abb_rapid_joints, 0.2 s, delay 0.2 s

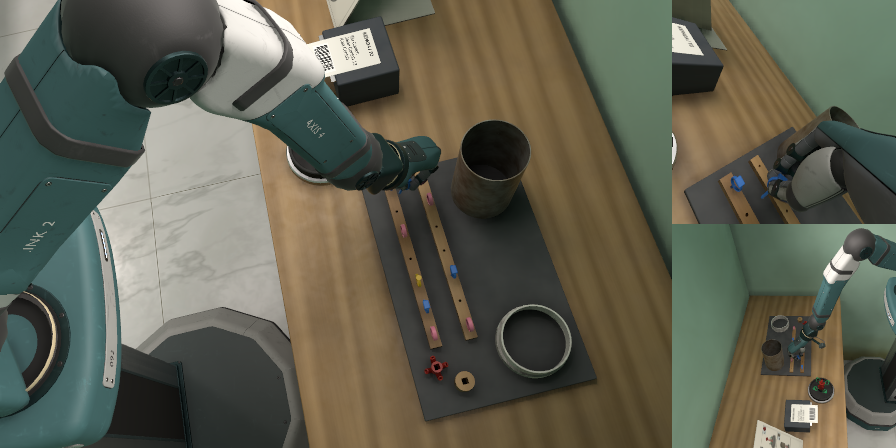R joints -19 51 113 -17 1, 545 188 94, -7 -1 -100, 94 32 -7, 0, tips 15 41 123, 24 51 125, 6 52 125. Torso joints 791. Base. Camera 418 -187 945, 1 36 -93, 97 -22 -8
MoveAbsJ [-19.4,50.9,113.0,-17.0,0.8], vmax, fine, tool0;
g_MoveTo 0.0;
Set_thumb [15.4,40.6,123.4];
Set_index [23.6,51.0,125.1];
Set_middle [6.0,51.6,124.6];
Set_torso [790.6];
Set_base [0.0,0.0,0.0];

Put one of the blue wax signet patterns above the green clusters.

MoveAbsJ [-29.2,51.7,100.7,9.2,4.8], vmax, fine, tool0;
Set_thumb [16.3,45.5,122.2];
Set_index [22.6,47.1,123.5];
Set_middle [5.5,48.7,123.4];
Set_base [-0.1,0.0,0.0];
